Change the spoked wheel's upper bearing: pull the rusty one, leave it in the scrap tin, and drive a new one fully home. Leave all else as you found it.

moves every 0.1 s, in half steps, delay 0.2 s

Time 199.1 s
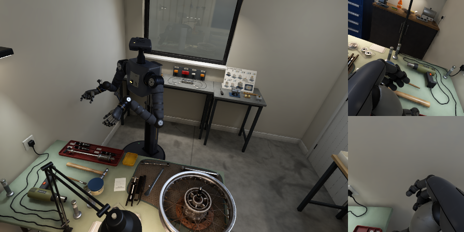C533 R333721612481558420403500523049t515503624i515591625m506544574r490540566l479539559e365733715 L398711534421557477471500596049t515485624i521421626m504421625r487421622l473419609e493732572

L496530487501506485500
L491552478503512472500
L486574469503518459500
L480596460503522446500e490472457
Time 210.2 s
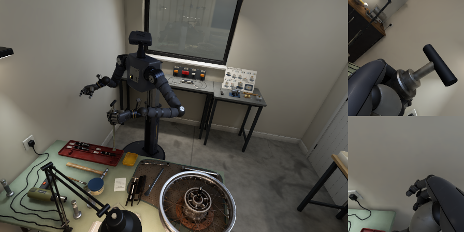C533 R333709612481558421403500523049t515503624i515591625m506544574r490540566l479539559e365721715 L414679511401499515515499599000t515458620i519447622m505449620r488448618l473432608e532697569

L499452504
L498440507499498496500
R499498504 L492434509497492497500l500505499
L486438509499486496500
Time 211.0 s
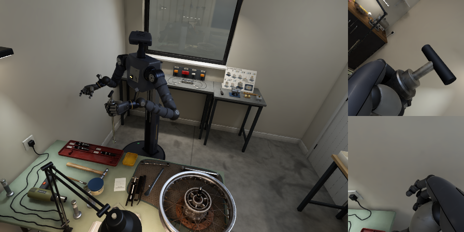C533 R333709612481558421403500523049t515503624i515591625m506544574r490540566l479539559e365721715 L411663511400500504504500600000t514458620i517446622m505449620r488449617l471435608e518707567

L464468512499464498500
L464468512499466496500
L466470511501466496500
L466470511501464497500
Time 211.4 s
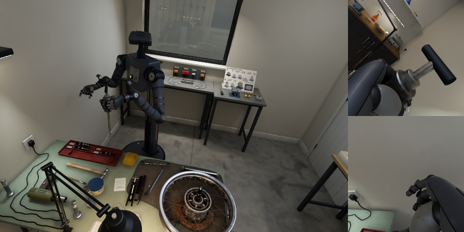C533 R333709612481558421403500523049t515503624i515591625m506544574r490540566l479539559e365721715 L404657511403500477477498597000t514458620i517446622m505449620r488449617l471435608e492719569

L464470512501464496500
L464468512501466496500e410482494
L468470511499470496500e435470482
L475474508501474497500e453468473
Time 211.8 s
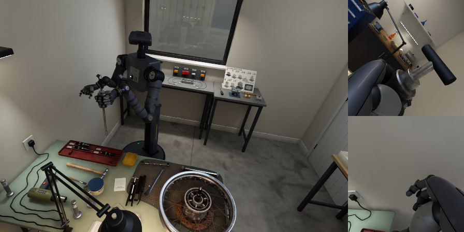C533 R333709612481558421403500523049t515503624i515591625m506544574r490540566l479539559e365721715 L396652512412501452452498588000t514458620i517446622m505449620r488449617l471435608e467720571

L485480505501480497500t505472486i503519492l499504500e468472473
L491484505501488497500e480480479
L497488503503494497500e489488485
Li501517492l499505499e496494493
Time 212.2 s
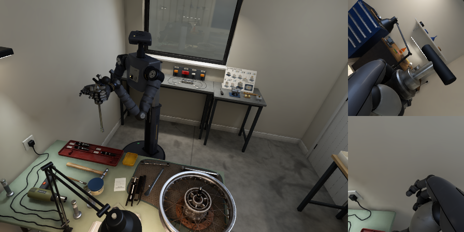C533 R333709612481558421403500523049t515503624i515591625m506544574r490540566l479539559e365721715 L390648512423500436436498577000t514458620i517446622m505449620r488449617l471435608e456714567

hold
Lt504471485i500514494
L501494504i499510496l495505500
Lt503470484i499513495r500497502l495504500
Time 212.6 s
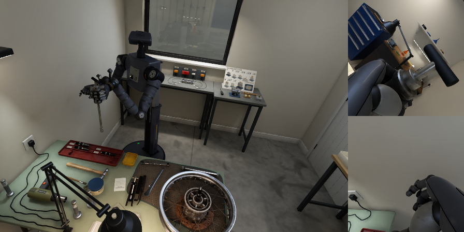C533 R333709612481558421403500523049t515503624i515591625m506544574r490540566l479539559e365721715 L390648512425501434434497575000t516459621i521449622m505450620r488449617l475434608e455712566

Lt504471485i501517493r500498502l497504500 B499500498
Li500514494r500499501 B496500494
Li499515493r500500501l497505500 B492500487
Li500514494l497505500 B488500480
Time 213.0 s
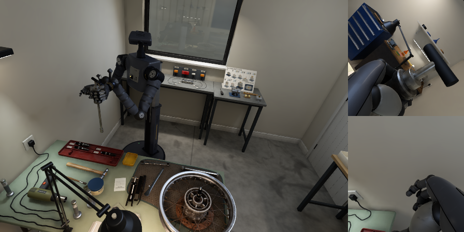C533 R333709612481558421403500523049t515503624i515591625m506544574r490540566l479539559e365721715 L389648512425501434434497575000t515458620i520447623m505450620r488447619l474433608e455712566

B483500474
R503498508 L501490510i501515494r500502500 B479501468
Li499513495r500503499 B476501461
R503498508 B472501457
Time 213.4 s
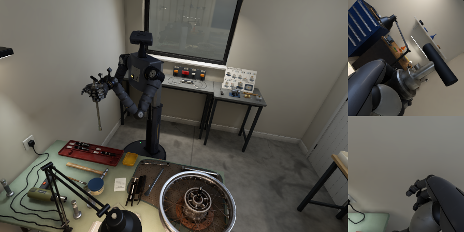C533 R334709622477558422404500529049t515503624i515591625m506544574r490540566l479539559e372721724 L384648519421501438438497579000t515458620i521447623m505450620r488446620l474432609e453712570

B468501452
B465502446
Li499514494r500503499 B462502440
L505492509503500497500 B459502437
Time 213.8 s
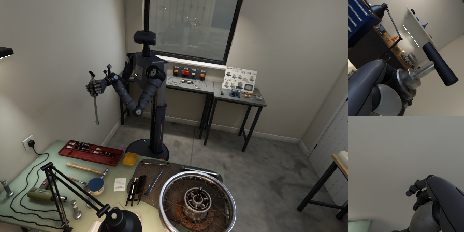C533 R338709647467558426409500541049t515503624i515591625m506544574r490540566l479539559e389721743 L374648538414501449449497586000t516457620i521447623m505450620r488447619l474432609e449712579

L504492507 B457503433
B454503428
B452503426
R506496504 B451504424
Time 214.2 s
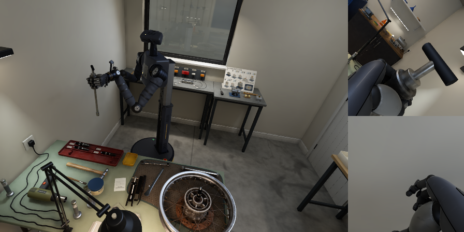C533 R350709682452558434419500558049t515503624i515591625m506544574r490540566l479539559e420721765 L365648568406502467467497594000t515457620i520447623m505450620r488448619l473433609e445712593

B449504420
L505492503 B448504420
R504498501 B448504420
B448504419
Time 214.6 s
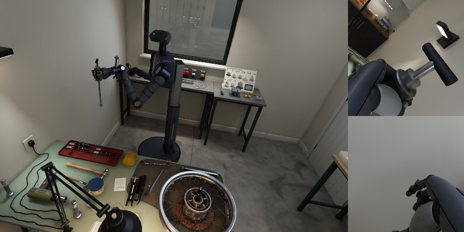C533 R374709720438558447435500576049t515503624i515591625m506544574r490540566l479539559e462721785 L361648606400502491491497600000t515457620i520447623m505450620r488448619l473433609e445712611

Li500513495r501503498l496505499 B447505419
B447505418
B448504421
Li501514494l496505500 B450504424
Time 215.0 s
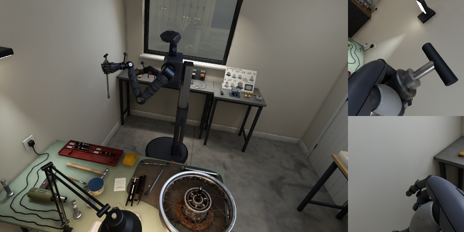C533 R409709753427558464456500590049t515503624i515591625m506544574r490540566l479539559e510721793 L367648646401502516516497599000t515457620i519447623m505450620r488448619l473433609e450712630

B451504424
L503496497499502498500 B452504426
B454504430
B457504434
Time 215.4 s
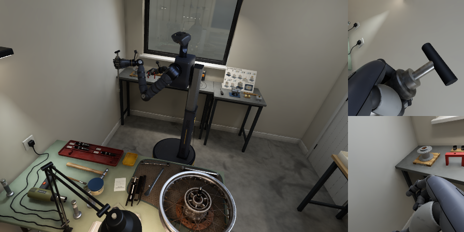C533 R450709775420558484480500598049t515503624i515591625m506544574r490540566l479539559e557721789 L383647682408502540540497592000t515457620i519447623m505450620r489449618l473433608e459712646

L503492497 B460503439
B462503444
R499498496 B465503447
B469503453
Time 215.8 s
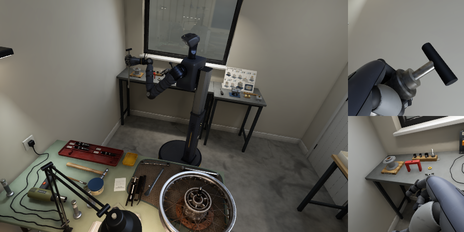C533 R488709786418558501501500600049t515503624i515591625m506544574r490540566l479539559e596721777 L404647709419501559559497581000t515457620i519447623m505450620r489449618l473433608e470712657

L503494497 B472502460
B476502467
R499500498 B480502473
B484501479
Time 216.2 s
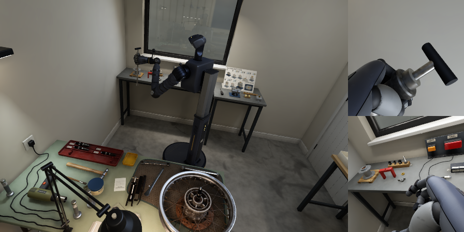C533 R518709788419558514517500598049t515503624i515591625m506544574r490540566l479539559e623721762 L422647726430501572571497570000t515457620i519447623m505450620r489449618l473433608e479712664

L499496498 B488501485
R499500498 B492501489
L501494497 B496501494
L501494497497498499500 B497501501
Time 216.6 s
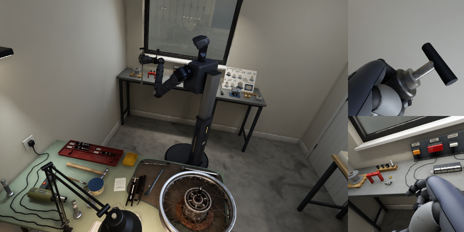C533 R532709787421558520525500597049t515503624i515591625m506544574r490540566l479539559e635721753 L432647732436501576576497564000t515457620i519447623m505450620r489449618l473433608e484712666

B493501509
L504494499 B486501520
B479500534
R508494491 L511488488 B473500548
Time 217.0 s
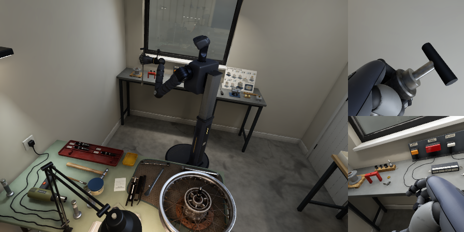C533 R533710786421558520525500597049t515503624i515591625m506544574r490540566l479539559e637721751 L433648731435501576576497565000t515457620i519447623m505450620r489449618l473433608e486713665

L508488485 B466499560
R503496495 B461498571
B457497578
L507492496 B453496582
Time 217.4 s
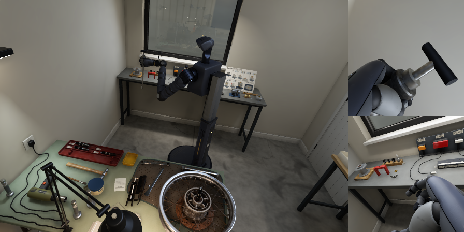C533 R530709772419558512515500599049t515503624i515591625m506544574r490540566l479539559e636721748 L436648708428501569569497572000t515457620i519447623m505450620r489449618l473433608e495713647

R506498498 B450495585
B448494587
B447494586
B447494582
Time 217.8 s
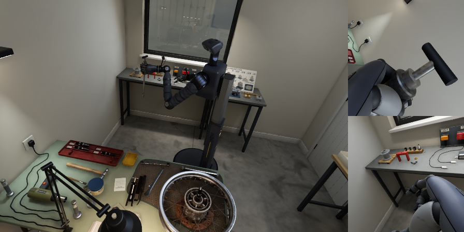C533 R523709744419558494493500600049t515503624i515591625m506544574r490540566l479539559e632721745 L446648660414501551551496586000t515457620i519447623m505450620r489449618l473433608e517713614

R505498503 B448494579
L506492506495500497500 B450494575
B453495569
B457495561
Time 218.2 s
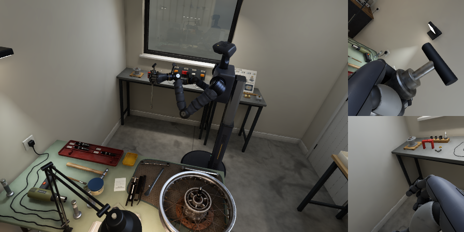C533 R524709711423558474468500595049t515503624i515591625m506544574r490540566l479539559e629721739 L470648610404501528528496596000t515457620i519447623m505450620r489449618l473433608e551713585

L502494506 B461496553
R502500506 B467497544
B473497535
L498494507 B480497527
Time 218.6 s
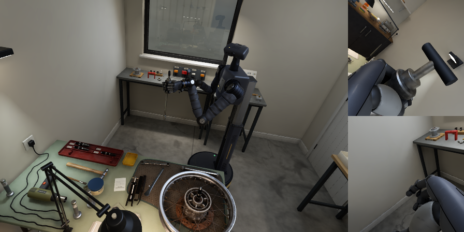C533 R531709686430558459449500586049t515503624i515591625m506544574r490540566l479539559e628721735 L500647576400501508508498600000t515457620i519447623m505450620r489449618l473433608e583713567

B487498516
R499500504 L496496506 B494498507
B501498505
R499502504 B508498512
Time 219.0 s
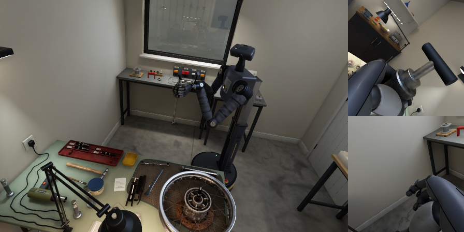C533 R538709676433558452442500581049t515503624i515591625m506544574r490540566l479539559e629721733 L516647563400501499499498600000t515457620i519447623m505450620r489449618l473433608e599713562

L499494503501500497500 B515498525
L501496497t503472486r500503498l497506500 B522499540
R499500496 L502496493 B528500552
B533500562
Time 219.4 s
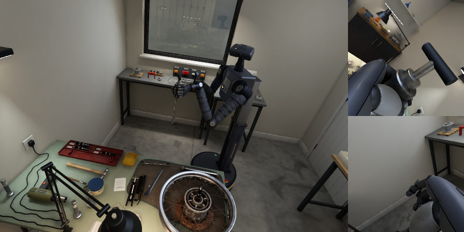C533 R534709674434557451440500580049t515503624i515591625m506544574r490540566l479539559e625721732 L513647562400501498497498600000t515457620i519447623m505450620r489449618l473433608e598713561

B538501570
R502498499 L503494501r500501500l497507499 B542503578
L504494499 B546504584
R503498497 B550504585
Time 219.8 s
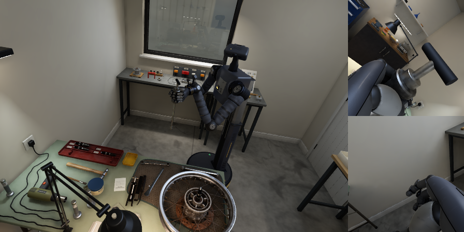C533 R516709653442558442430500571049t515503624i515591625m506544574r490540566l479539559e598721724 L512648539401501483483497599000t515458621i519447623m505450620r489450617l473434609e595713550

B552505587
B553506589
B554506587
B553506583
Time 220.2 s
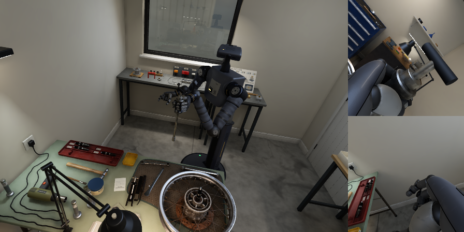C533 R495709615457558431415500553049t515503624i515591625m506544574r490540566l479539559e558721702 L518648502408501461461497592000t515458621i519447623m505450620r489450618l473434609e597713533

B552506580
B549506575
Lt503472485i501514494r500503499 B546505568
L504492507 B542505560
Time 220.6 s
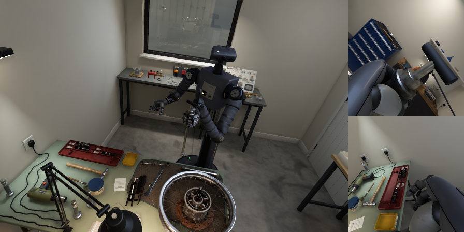C533 R484709569476558422404500529049t515503624i515591625m506544574r490540566l479539559e523721669 L534648466421501439439497579000t515458621i519447623m505450620r489450618l473434609e603713516

B537504551
Li498510496l494506500 B532503542
R501496510 L501490510i498508497 B526503534
Li498509496r500503498 B520503526
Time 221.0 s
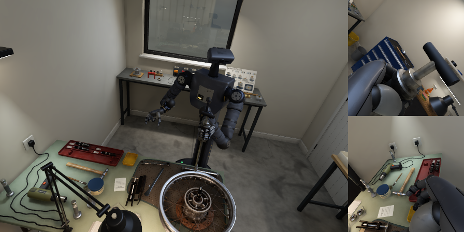C533 R483709530492558419400500509049t515503624i515591625m506544574r490540566l479539559e501721637 L553648440435501424424497565000t517458621i522449622m505450620r488450618l475433608e610713503

Li500516493l496507499 B513502516
R501498508 L499490511 B506502506
Li502518491
hold
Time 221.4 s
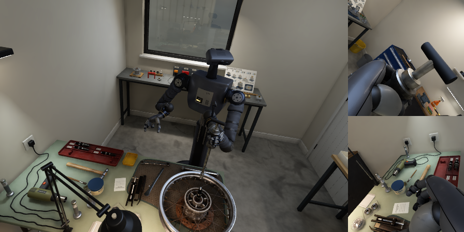C533 R484709513499558419400500501049t515503624i515591625m506544574r490540566l479539559e493721622 L562648429441501419419497559000t515457620i518447623m505450620r488451617l472434609e613713497

Li503517492l499506499
Li502515494
hold
hold
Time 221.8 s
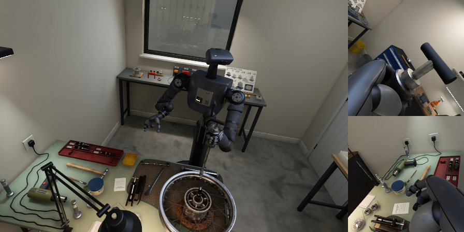C533 R484709514499558418400500501049t515503624i515591625m506544574r490540566l479539559e492721622 L561647430441501419419497559000t515458620i518448622m505450620r488451617l472436609e613713497

R500498506
L500492506
hold
B500500500
